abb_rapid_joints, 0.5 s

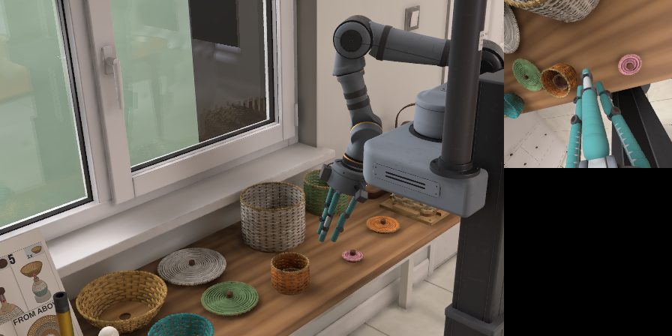R joints 84 -110 72 125 -5 -41 35, 360 36 107, 20 27 -94, 29 -93 -21, 32. Torso joints 934. Base. Camera -595 1161 929, 68 -62 -39, -69 -73 -4
MoveAbsJ [83.7,-110.1,71.7,125.1,-4.9,-41.2,35.3], vmax, fine, tool0;
g_MoveTo 32.1;
Set_torso [934.0];
Set_base [0.0,0.0,0.0];

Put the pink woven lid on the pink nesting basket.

MoveAbsJ [96.6,-101.5,78.1,126.9,-16.0,-57.7,49.7], vmax, fine, tool0;
